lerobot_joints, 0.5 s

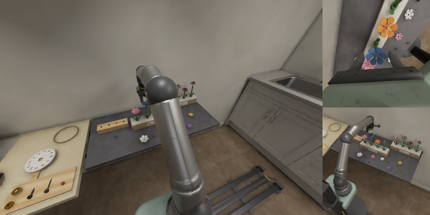R joints -7 32 -10 75 6 73 56, 629 5 204, 0 0 -100, -86 -50 0, 72. Torso joints 443. Base. Camera 13 120 665, 73 -27 -63, -35 -94 0
{"j1.pos": -6.8, "j2.pos": 32.3, "j3.pos": -10.0, "j4.pos": 74.8, "j5.pos": 5.7, "j6.pos": 73.4, "j7.pos": 56.4, "grip.pos": 65, "t1.pos": 442.7, "forward.pos": 0.0, "left.pos": 0.0, "turn_left.pos": 0.0}

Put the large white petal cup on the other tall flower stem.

{"j1.pos": -7.1, "j2.pos": 31.1, "j3.pos": -10.3, "j4.pos": 73.1, "j5.pos": 5.5, "j6.pos": 76.2, "j7.pos": 57.2, "grip.pos": 66, "t1.pos": 442.7, "forward.pos": 0.0, "left.pos": 0.3, "turn_left.pos": 0.0}
